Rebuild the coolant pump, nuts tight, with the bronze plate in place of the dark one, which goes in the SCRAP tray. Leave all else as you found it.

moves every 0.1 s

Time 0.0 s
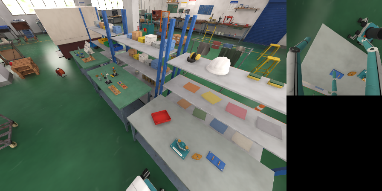C545 R656716201500600500430500572175t500404700i583548700m417548700e600652129

R498498500
R496499505500501500500t500506500i495497500m505497500
R493501513500502500500t500512500i490494500m510494500
R487503526500505500500t500512500i490494500m510494500
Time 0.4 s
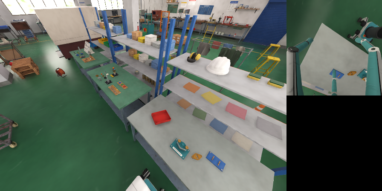C545 R655716204500600500431500573160t500414700i575543700m425543700e601653129

R482505538500507500500t500511500i491495500m509495500
R477507549500508500500t500511500i490495500m510495500
R473508556500508500500t500511500i491495500m509495500
R471509559500509500500t500511500i491495500m509495500
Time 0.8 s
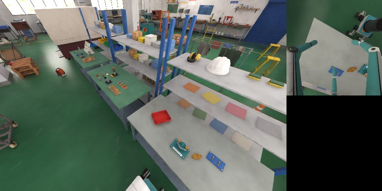C545 R648719220500600500438500579131t500429700i563536700m437536700e608657136

R471509561500509500500t500511500i491494500m509494500
R471510561500509500500t500511500i491494500m509494500
R471510561501509500500t500511500i490494500m510494500
R471509561501509500500t500511500i490495500m510495500e527519548
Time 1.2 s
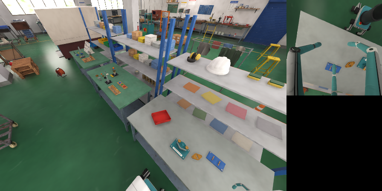C545 R639722240500600500447500585102t500444700i550529700m450529700e619664150

R470509561501509500500t500511500i490495500m510495500e524519549
R470508562500509500500t500512500i490494500m510494500e523520553
R470509562500509500500t500512500i490494500m510494500e520520557
R471510561500509500500t500512500i490494500m510494500
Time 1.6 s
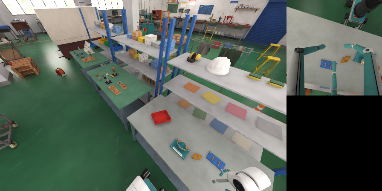C545 R631725258500600499455500589075t500458700i539523700m461523700e628672169

R471509561501509500500t500512500i489494500m511494500
R471509561501509500500t500511500i489494500m511494500e510513558
R470509561501509500500t500506500i495497500m505497500e508504558
R471509561500509499500t500503500i495497500m505497500e505502559
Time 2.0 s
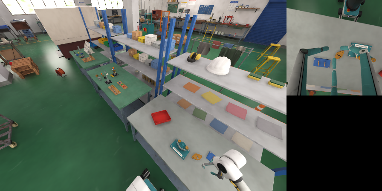C545 R621729281500600500466500594047t500472700i527516700m473516700e632676190

R471509561500509499500t500506498i494496498m506496498e501504560
R471510561500509500500t500512497i485491496m515491496e498501560
R471510561501509500500t500499500i500500501m500500501e496496558
R471510560501508500500i505503502m495503502e493496556
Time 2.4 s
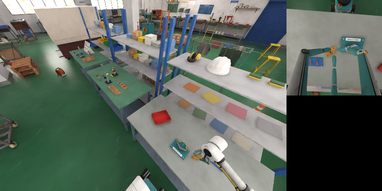C545 R613733299500600499475501597027t500480698i517510698m483510698e633676211

R471510559501508500500
R474513553501508500500i502501500
R479517544501507499500
R485519530501505499500
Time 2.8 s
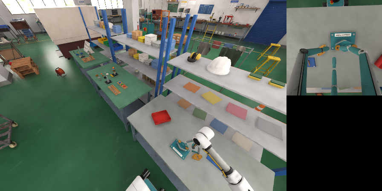C545 R605738318500600499485501599041t500473699i524513700m476514700e629677229

R491519516
R495514506
R498508501
hold
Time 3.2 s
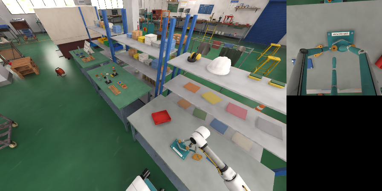C545 R604743321500600500486500599041t500473699i524513700m476514700e627680233

hold
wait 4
R497498500
R497497500
hold
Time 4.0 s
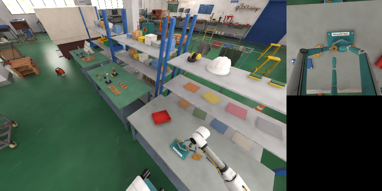C545 R604743321500600500486500599041t500473699i524513700m476514700e627680233

hold
hold
R499506500
R499515500
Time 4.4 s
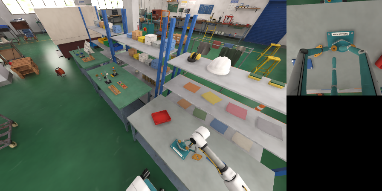C545 R604743321500600500486500599041t500473699i524513700m476514700e627680233

R499525500
R499529501
R499526500
R499520500
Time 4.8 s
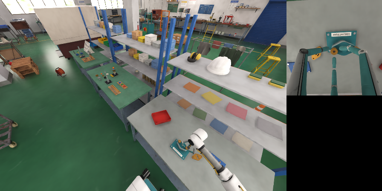C545 R604753321500600500486500599041t500473699i524513700m476514700e626685232

R499511500
hold
hold
R498499500t500502500i497499500m503498500
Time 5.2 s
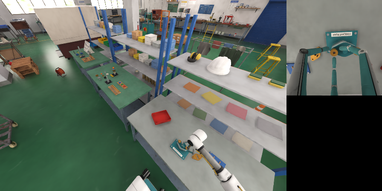C545 R604755321500600500486500599041t500473699i524513700m476514700e626686232

Rt500508500i492496500m508496500
Rt500503500i499499499m502499499
Rt500506499i492495498m508495498
Rt500502500i498499500m502499500
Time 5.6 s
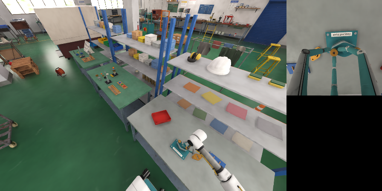C545 R604755321500600500486500599026t500480699i516509698m482510699e626686232

Rt500504501i497499501m499501501
Rt500501500i499499500m502499499
Rt500506497i491494496m511493496
Rt500510496i487492495m515491495
Rt500512496i485492494m516491494
Ri484492494m517491494
hold
Rm517490494
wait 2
R499499500500491500500
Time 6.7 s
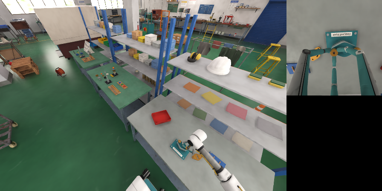C545 R604755321500600500486500599023t500482698i514508698m483509699e626686232

R499499500500480500500
R499498500500465500500
R499498500500454500500
R499498500500444500500i486491495e503488501
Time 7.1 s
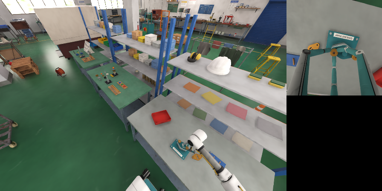C545 R604755321500600500462500592023t500482698i514509698m483509699e626685232

R498498500500437500500
R498498501500433500500
R498499501500431500500
R498498501500431500500t500513496i485491494m518490493
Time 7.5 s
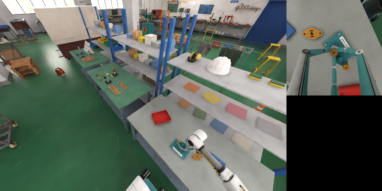C545 R604755321500600500406500535023t500482698i514508698m483509699e627681232

R498498501500430500500t500515495i482489492m521489492e502490501
R498498501500430500500t500517494i479488491m523487490
R497498501500430500500t500518494i477488490m524487490
R497498501500431500500m523486490
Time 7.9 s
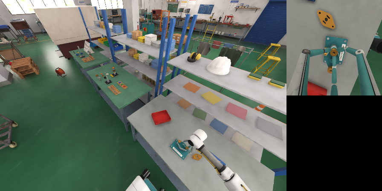C545 R604755321500600500410500457022t500482698i515507698m484509699e627678233

R497498501501431500500e502490500
R497498501501430500500
R496498500501430500500
R496498500500430500500
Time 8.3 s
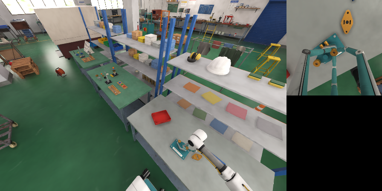C545 R604755321500600500468500405022t500482698i514507698m484509699e628675233

R496498500500434500500t500513496i483491493m518489493
R496498500500456500500t500505499i494497498m506496498
R496498500500485500500t500499500i500501500m499500500
R496499500500522500500t500499500i500501500m499501500e500501500
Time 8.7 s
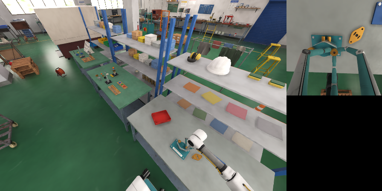C545 R604755321500600500523500403024t500481699i516508699m484509699e628674233

R497499500500550500500t500498500i501500500m498501500e500503499
R498499500500567500500t500498500i500500499m498501500
R498499499500574500500t500498500m498501500
R498499500500576500500t500499500i499501499
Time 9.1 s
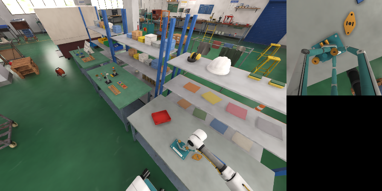C545 R604755321500600500470500405029t500479699i519509699m482511699e628675233

R498499500500577500500
R499499500500577500500t500501500e499508499
R499499500500577500500
R499499500500576500500
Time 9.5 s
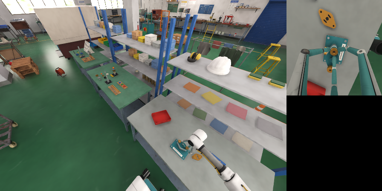C545 R604754321500600500407500463030t500479699i518510698m481511699e628678232

R498499499500576500500
R498499500499577500500
R498499500499577500500e498509499
R499499500500577500500
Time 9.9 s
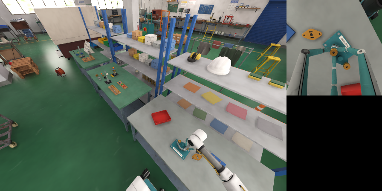C545 R603754321500600500413500549029t500479699i518510698m481511699e627682232

R499499500500577500500
R499499500500577500500
R498499500500576500500t500499500i501500501
R499499500500576500500t500498500i503501501m499501500e497511499
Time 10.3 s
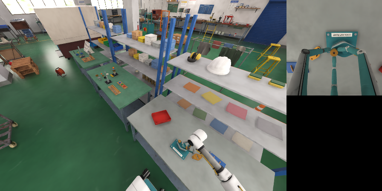C545 R604754321500600500482500598029t500479699i518510698m481511699e626686232

R499499500500577500500i503502501
R499498500500577500500t500498501m499501501
R498499500500577500500
R499499500500577500500m499500500
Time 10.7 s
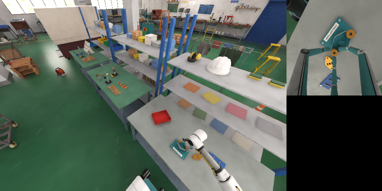C545 R604754321500600500573500568035t500476699i521512699m479512700e624691232

R498499500500577500500e494515500
R499499500499576500500
R498499500499576500500t500503500i498499500m502499500
R498499500500577500500t500505500i496498500m504498500
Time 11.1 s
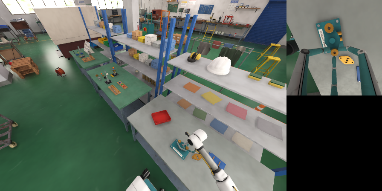C545 R604754321499600500599501487034t500477700i520512699m479512699e622696232

R498500499500573499500t500505500e493516500
R499499499500552499500t500505500i496498500m504498500
R499499500500528499500t500504500i500501500m504498500
Rt500501500i499500500m500500501
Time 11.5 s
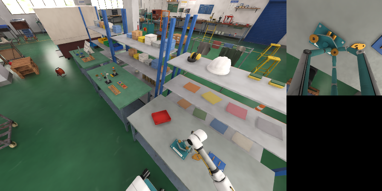C545 R604754321500600500570500429026t500482700i518510700m484510699e620700232

Rt500508497i489494497m508495497
Rt500514495i481489493m516490493
Rt500515495i481489493m517490493
R499498500500487500500
